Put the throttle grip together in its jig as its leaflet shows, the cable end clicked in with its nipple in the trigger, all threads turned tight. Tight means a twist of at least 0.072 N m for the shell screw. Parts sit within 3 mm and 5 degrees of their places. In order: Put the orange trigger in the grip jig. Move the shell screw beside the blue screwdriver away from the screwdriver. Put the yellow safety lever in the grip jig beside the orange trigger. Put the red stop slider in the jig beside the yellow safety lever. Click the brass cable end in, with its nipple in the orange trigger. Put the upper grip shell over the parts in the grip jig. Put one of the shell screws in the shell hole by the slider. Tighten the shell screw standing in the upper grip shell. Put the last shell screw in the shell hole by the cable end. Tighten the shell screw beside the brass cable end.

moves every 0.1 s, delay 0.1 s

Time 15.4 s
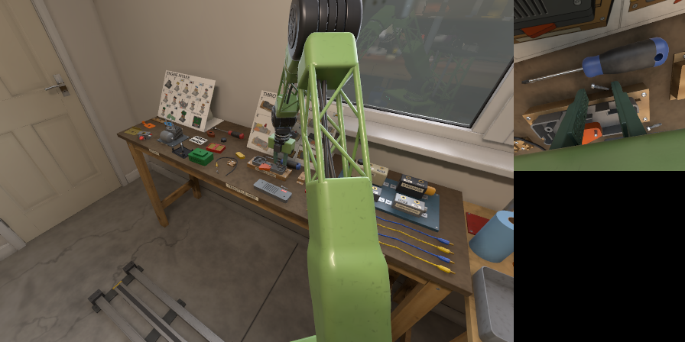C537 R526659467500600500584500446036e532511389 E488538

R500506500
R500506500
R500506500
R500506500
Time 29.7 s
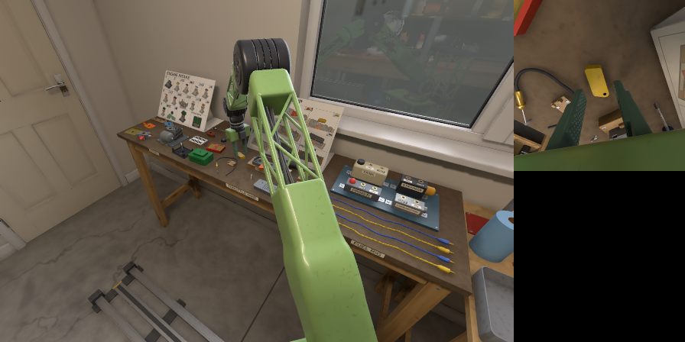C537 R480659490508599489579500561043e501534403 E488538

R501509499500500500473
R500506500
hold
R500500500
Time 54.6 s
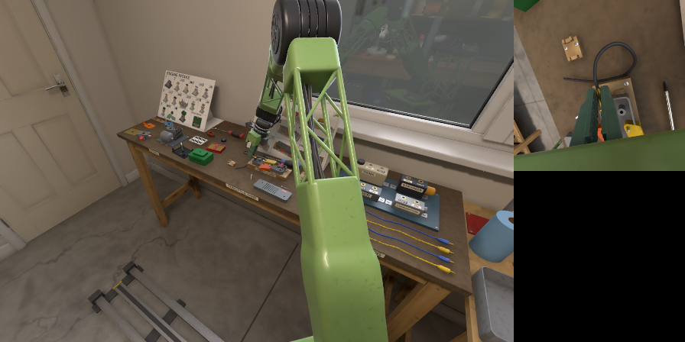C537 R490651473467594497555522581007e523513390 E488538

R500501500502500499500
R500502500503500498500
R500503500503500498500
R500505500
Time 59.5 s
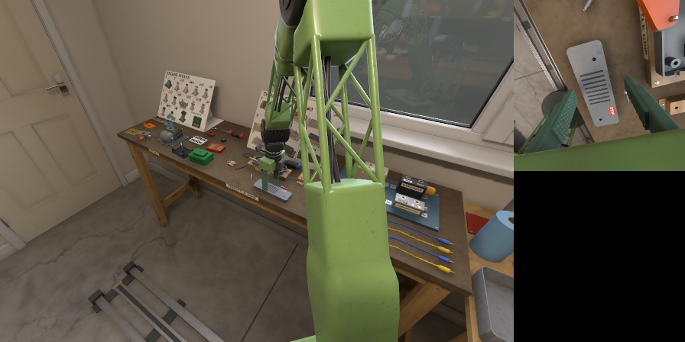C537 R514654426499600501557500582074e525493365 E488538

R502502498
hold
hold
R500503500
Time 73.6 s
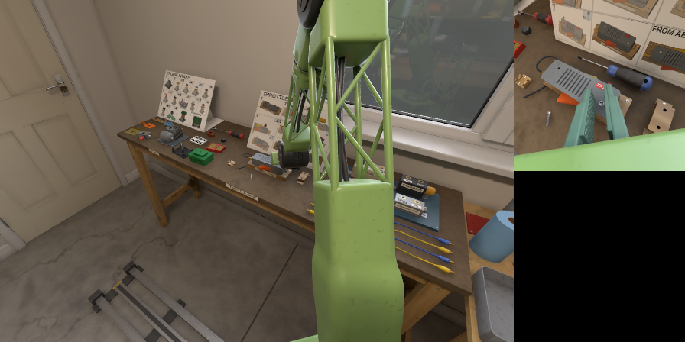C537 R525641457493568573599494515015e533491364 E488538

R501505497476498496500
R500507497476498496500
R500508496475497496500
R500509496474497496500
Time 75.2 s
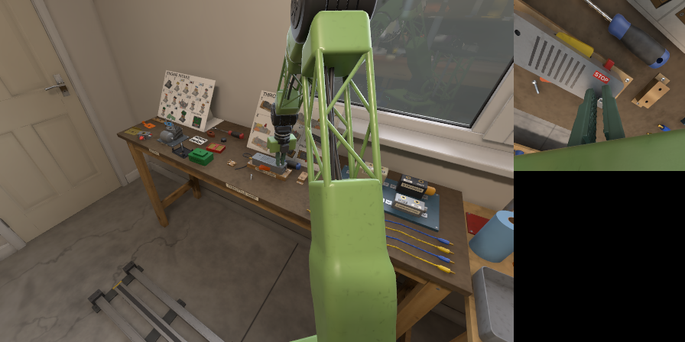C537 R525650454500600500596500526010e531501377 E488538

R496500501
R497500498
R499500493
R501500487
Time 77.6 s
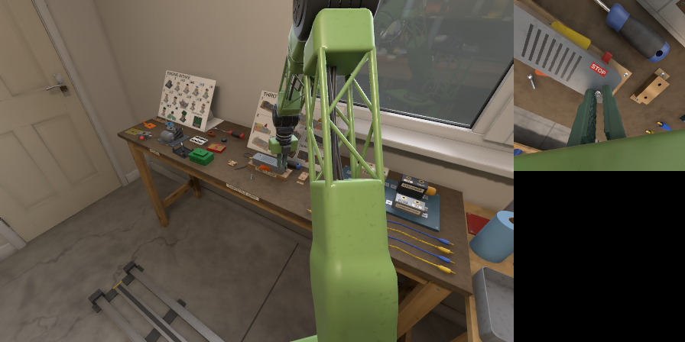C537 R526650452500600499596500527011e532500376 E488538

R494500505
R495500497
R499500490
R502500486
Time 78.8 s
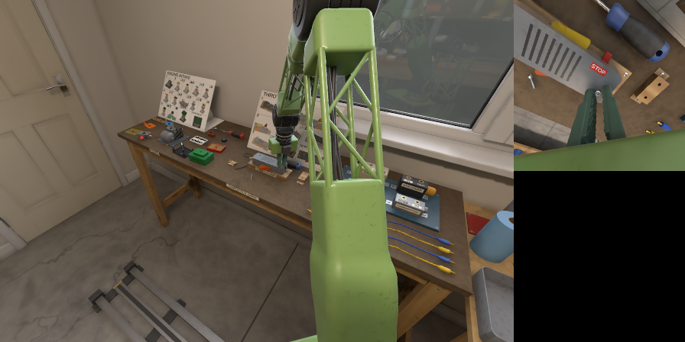C537 R526650453500600499596500527011e532500377 E488538

R494500505
R495500497
R499500491
R502500487
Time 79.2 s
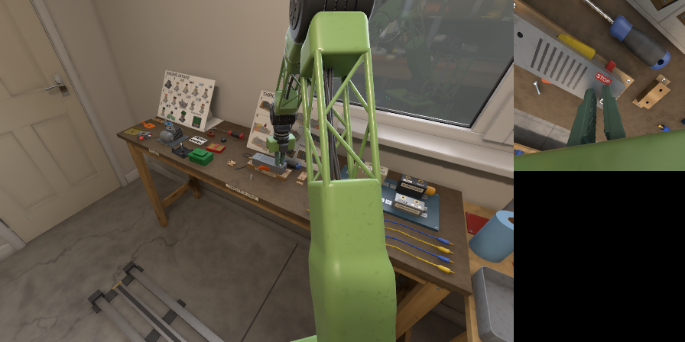C537 R524650453500600500596500527011e531500376 E488538

R502499485
R504499489
R506500496
R504501506
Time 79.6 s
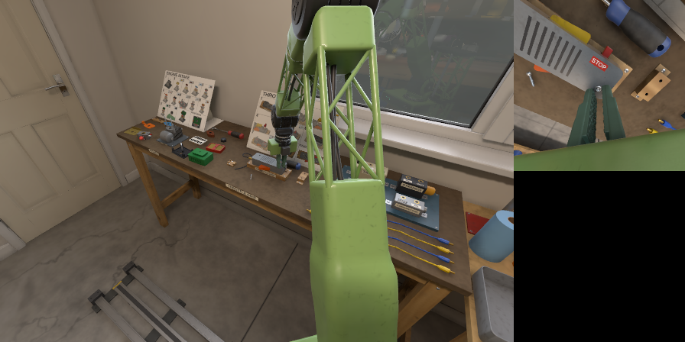C537 R526650449501600500596499527010e532499374 E488538

R500500515
R498500517
hold
hold
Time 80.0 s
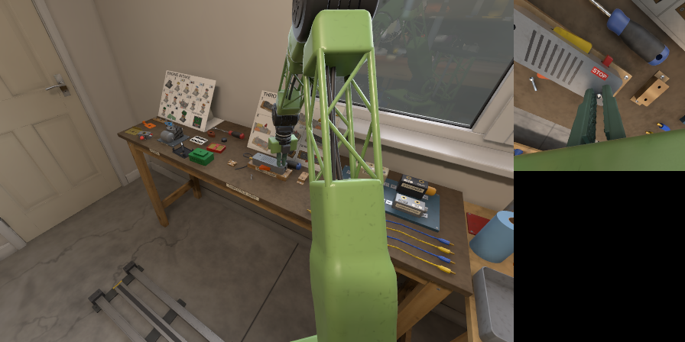C537 R525650454500600499596500527011e532501377 E488538

hold
R498500502
R494500502
R496500497
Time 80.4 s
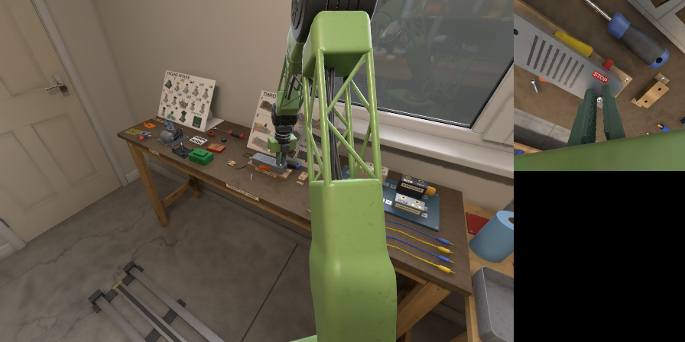C537 R524650454500600500596500527010e531501377 E488538

R501500490
R502499486
R503499486
R505499491
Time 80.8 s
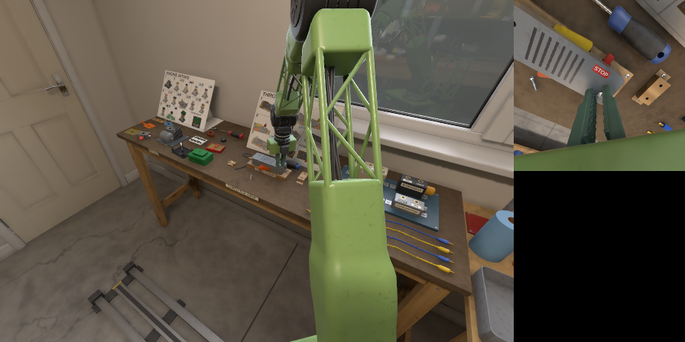C537 R525650450501600500596499527011e531499374 E488538

R506500499
R504500506
R500500511
R499501515
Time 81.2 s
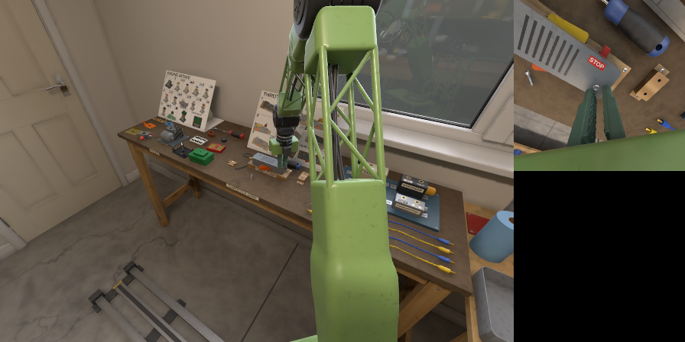C537 R526650450500600500596500527011e532499375 E488538

R498501515
R496500509
R494499502
R497500494
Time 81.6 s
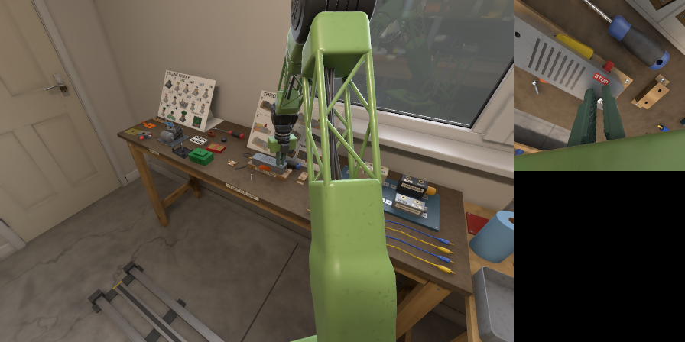C537 R524650455500600499596500527010e531501377 E488538

R501500488
R502500485
R503500486
R505500492
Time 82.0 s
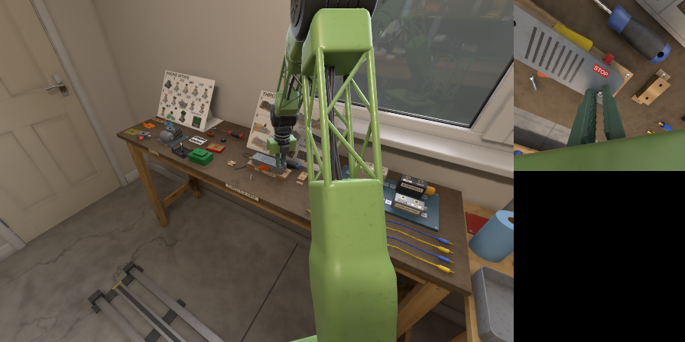C537 R525650450501600500596499527011e531499374 E488538

R506499499
R504500506
R500500511
R499500515
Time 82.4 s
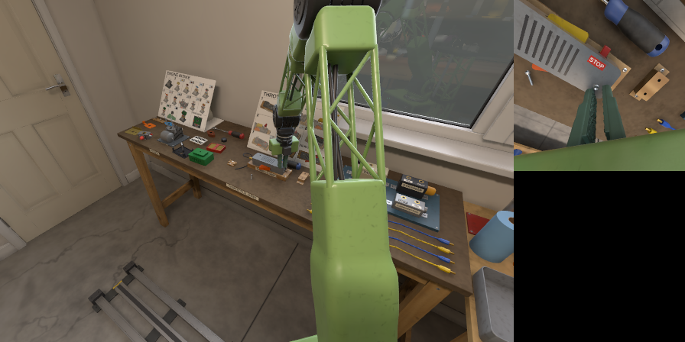C537 R526650450500600500596500527011e532499375 E488538

R498500515
R496500509
R494500502
R497500494
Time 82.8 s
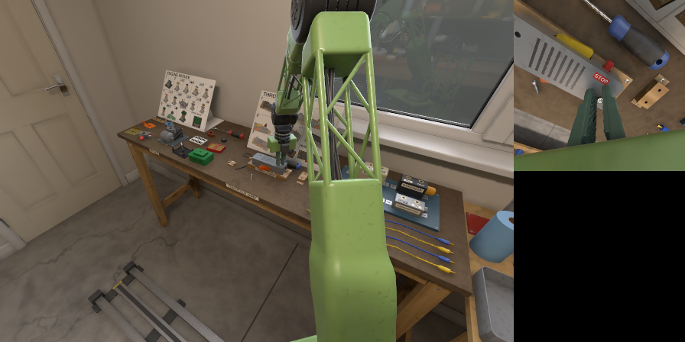C537 R524650455500600499596500527010e531501377 E488538

R500500490
R501500491
hold
hold
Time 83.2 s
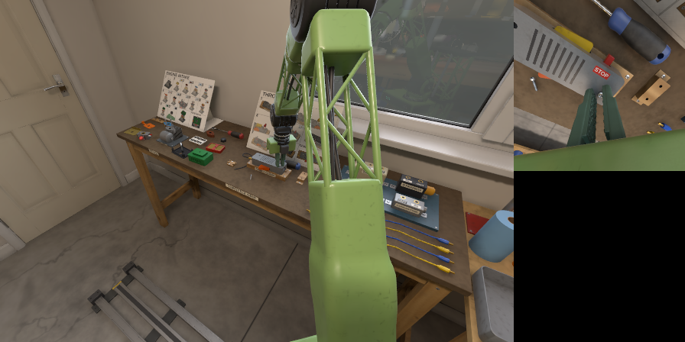C537 R525650452501600500596499527011e531500376 E488538

hold
R499500493
R501500489
R504499491
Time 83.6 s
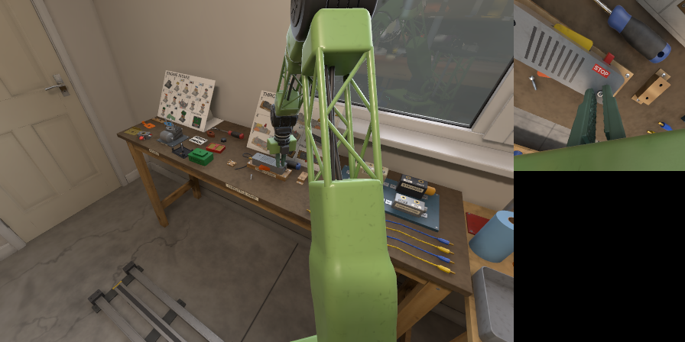C537 R525650450501600500596499527011e531499374 E488538

R506500499
R504500506
R500501511
R498500515
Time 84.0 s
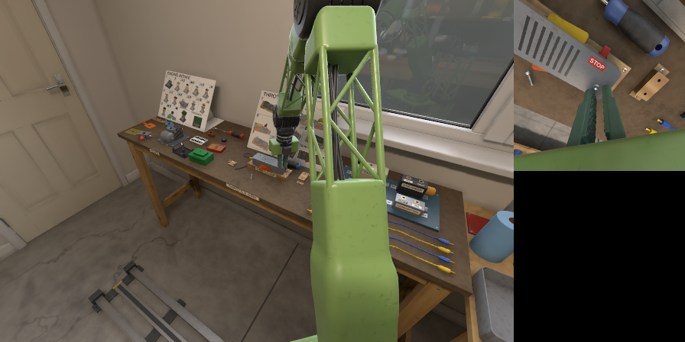C537 R526650450500600500596500527011e532499376 E488538

R498500515
R496500509
R494500502
R497500494
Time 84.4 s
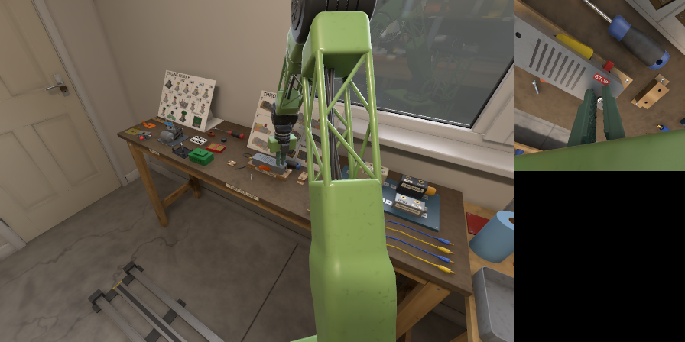C537 R524650455500600499596500527010e531501377 E488538

R501500490
R502500492
R503500498
hold
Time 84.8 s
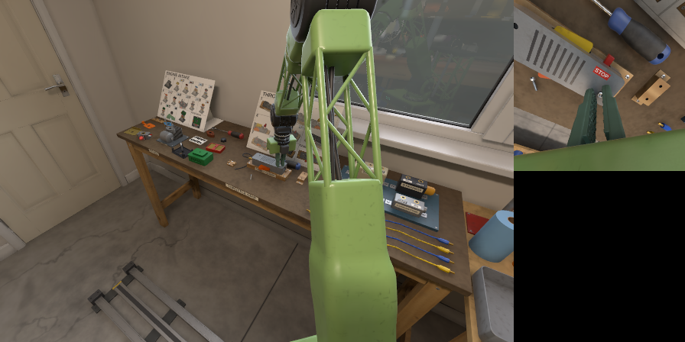C537 R525650452501600500596499527011e531500376 E488538

hold
hold
R500500500500500500489
hold
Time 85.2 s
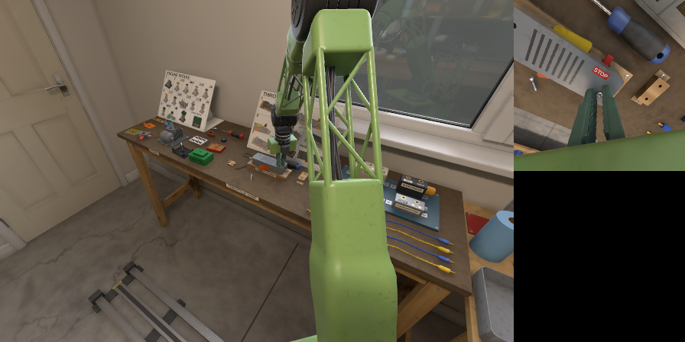C537 R525650452500600500596500527010e531500376 E488538

hold
hold
hold
hold
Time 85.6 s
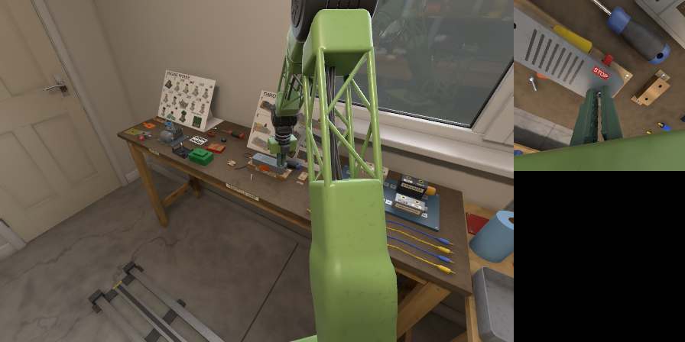C537 R525650452500600500596500527007e531500376 E488538

R500500500500509500500
R500500500500525500500
R500500500500536500500
R500500500500540500500
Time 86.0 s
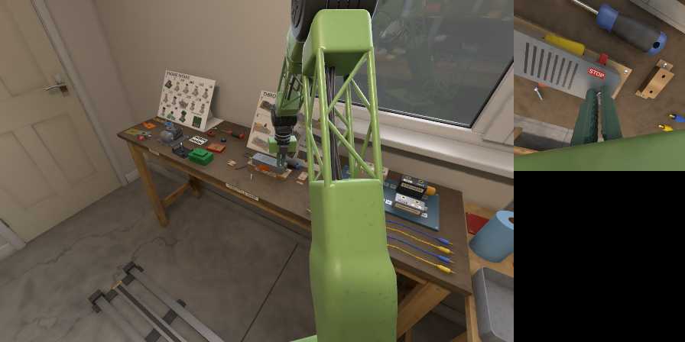C537 R525650452500600500600500495007e531500376 E488538

R500500500500541500500
R500500500500541500500
R500500500500540500500
R500500500500540500500
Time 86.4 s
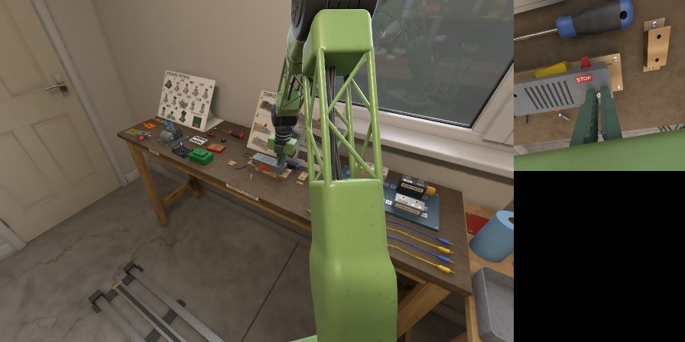C537 R525650452500600499580499439007e532500376 E488538

R500500500501541500500
R499500500501541500500
R499500500500541500510
R500500500500529500509
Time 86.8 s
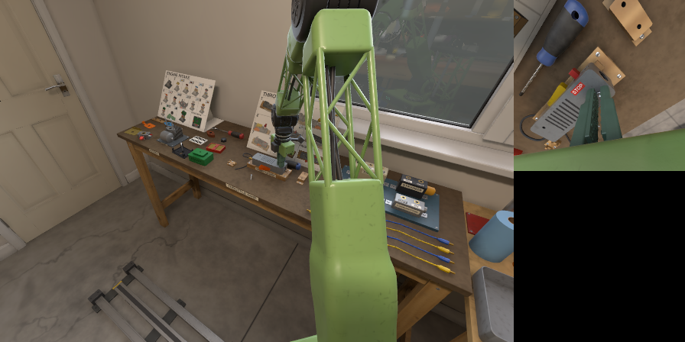C537 R525650452500600500531500405007e531500376 E488538

R500500501500513500500
hold
hold
hold
R500500500500499500484
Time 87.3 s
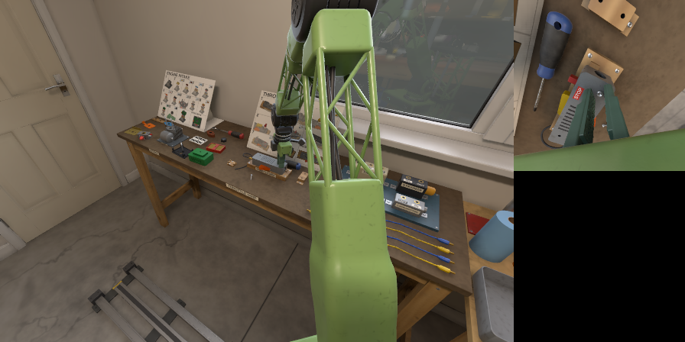C537 R525650452500600500520500402016e531500376 E488538

hold
R500500500
hold
hold
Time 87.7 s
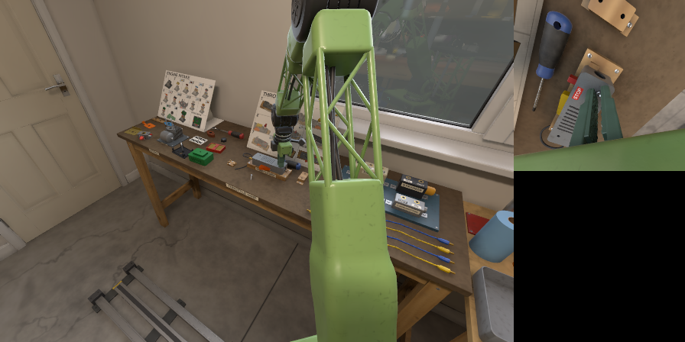C537 R525650452500600500520500402007e531500376 E488538

hold
R500500501500505500500
R500500501500520500500
R500500501500534500500
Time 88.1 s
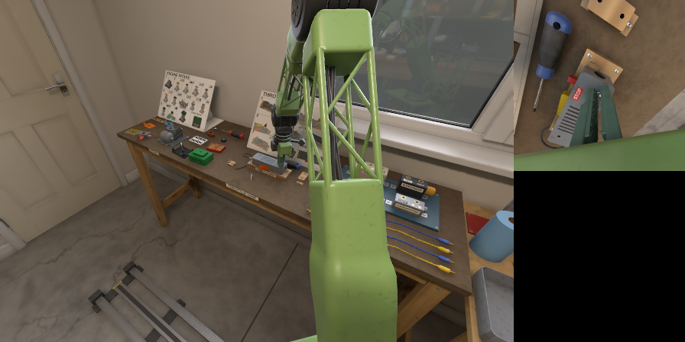C537 R525650452500600499514499401007e531500376 E488538

R500500501501540500500
R500500501501542500500
R500500501500541500500
R500500501500528500500
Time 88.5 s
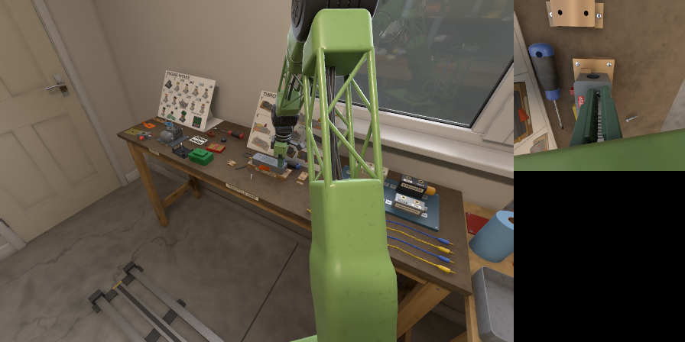C537 R525650452500600500457500410007e532500376 E488538

hold
hold
R500500500
hold
hold
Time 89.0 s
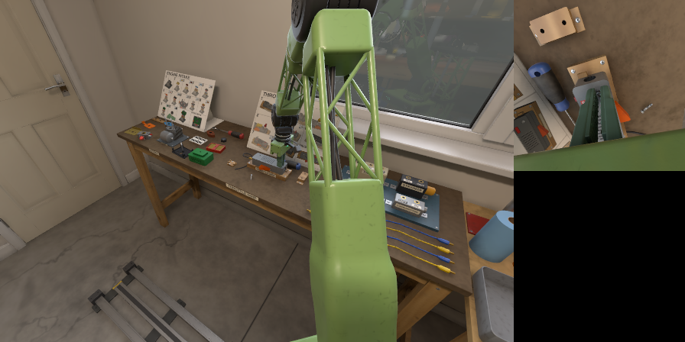C537 R525650452500600500443500418007e532500376 E488538

hold
R500500500500500500510
R500500500500500500509
hold
hold
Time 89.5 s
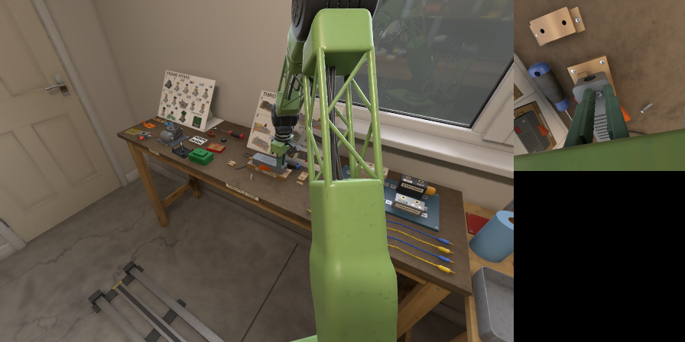C537 R525650452500600500443500418016e532500376 E488538

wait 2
R500497501
R499494501501499500500
R496490501501493500500
R492488500501485500500
R486491501500474501500
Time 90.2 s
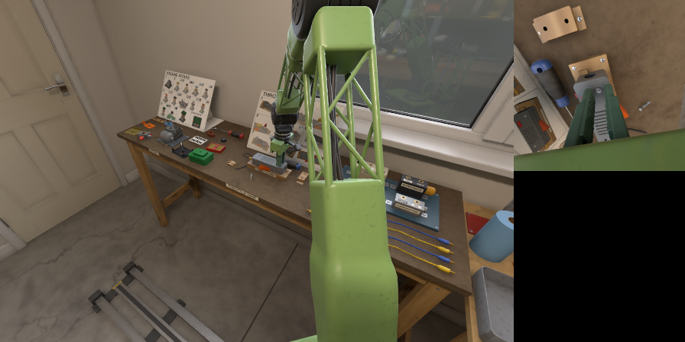C537 R524647452500600501449501414016e531498373 E488538

R481494501499465501500
R479496502498460501500
R478496501498458501500
R478499500498458501500
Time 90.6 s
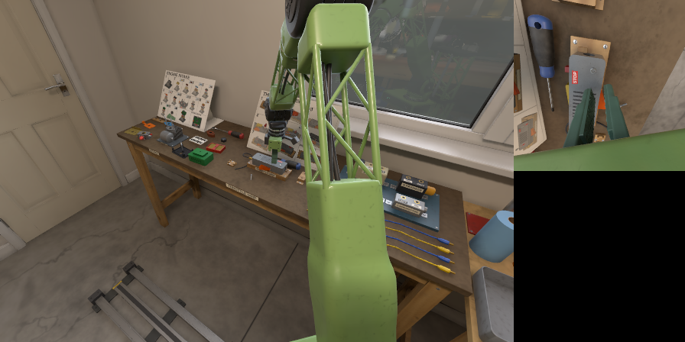C537 R516644453499600499499499400016e527498373 E488538

R478502500498458502500
R477505501497458503500
R478509500496458503500
R478513500496458503500
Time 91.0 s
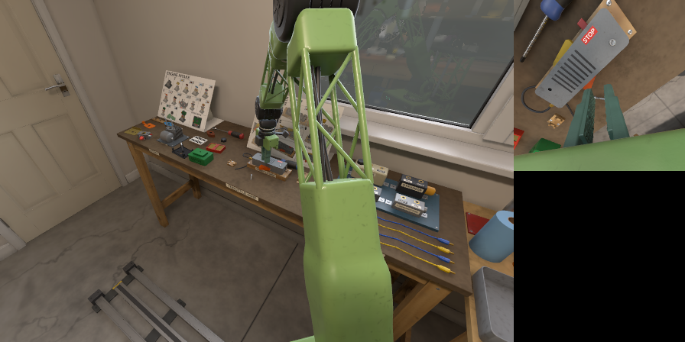C537 R506645453498600494558496419016e521501376 E488538

R478515500496458504500
R480516500496459504500
R480516499496462505500
R484517499496470504500
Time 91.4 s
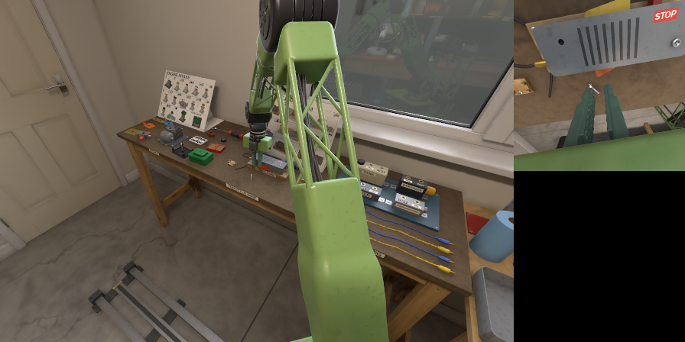C537 R497652453499599487595497468016e515507382 E488538

R490517500496480503500
R495514500497490502500
R499510500
R500505499
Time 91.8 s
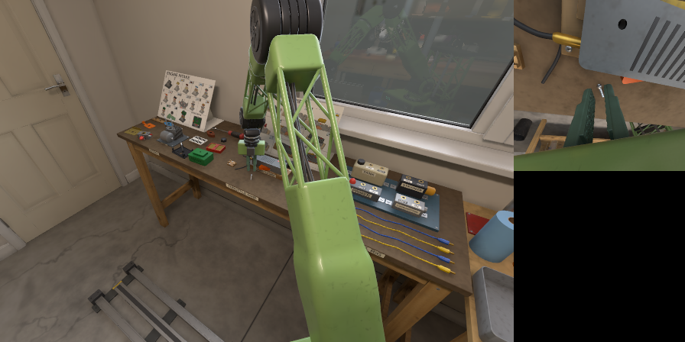C537 R493658452499598481600500494016e513512387 E488538

hold
R500501500
hold
hold
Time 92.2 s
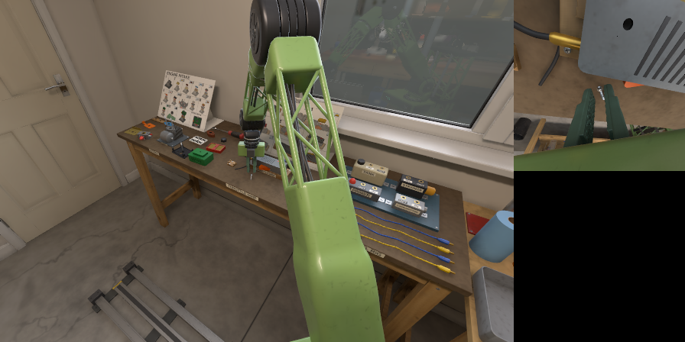C537 R493659452499598481600500493016e512513387 E488538

R500503500500499500500
R500508500
R500511499500499500500
R500511499500499500500
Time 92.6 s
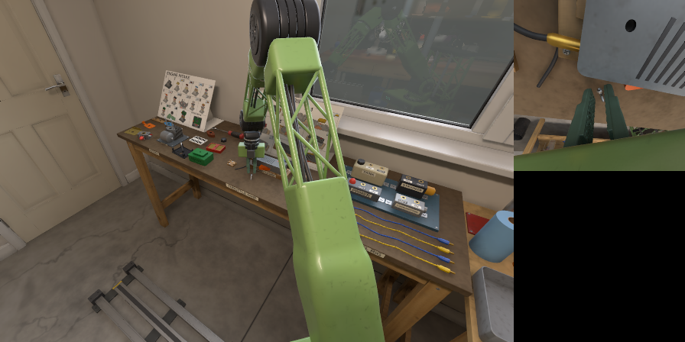C537 R493662452499598481600500494016e512514389 E488538

R500508499
R500504500500499500492
R500502500
hold
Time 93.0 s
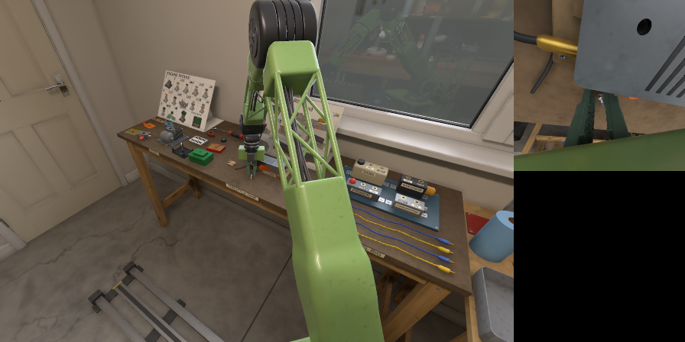C537 R493664452499598481600500496009e512515390 E488538

hold
hold
R500500500500500500497
R500498500
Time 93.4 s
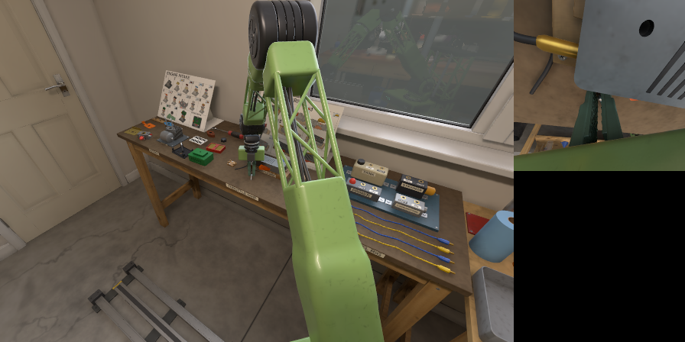C537 R493664452499598481600500496008e512515390 E488538

R500494500
R500490500501500500500
R500487501502500501500
R499486501503500501500
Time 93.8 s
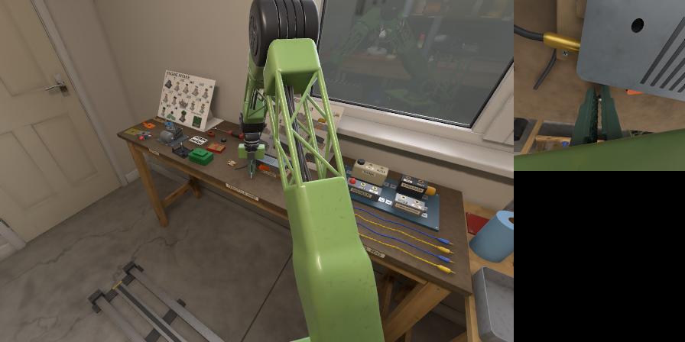C537 R493660452499598483600501496007e512513387 E488538

R500486504507501502500
R501485507512502504500
R502482511517503505500
R502481514522503506500
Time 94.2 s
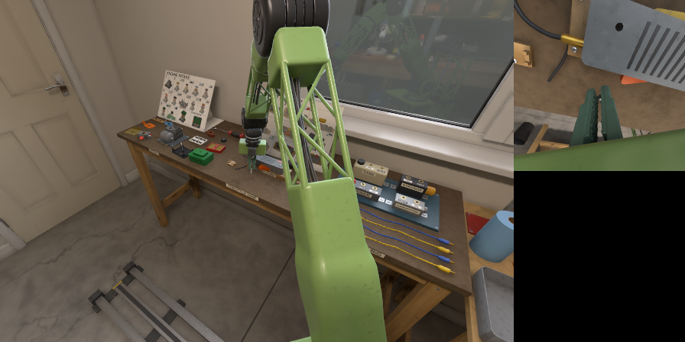C537 R493654455493600499600507494007e515505380 E488538

R503479515525503505500
R505478515525504504500
R504478515525504503500
R505478515525504502500
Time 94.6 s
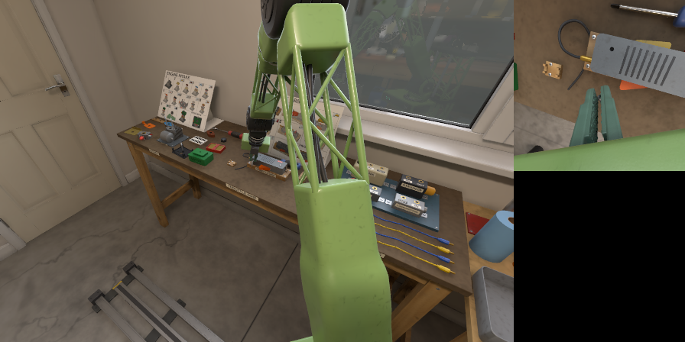C537 R495645462488593536599515493007e518496368 E488538

R505479515524504500500
R506484515524504499500
R508491515524505497500
R508496514524505495500
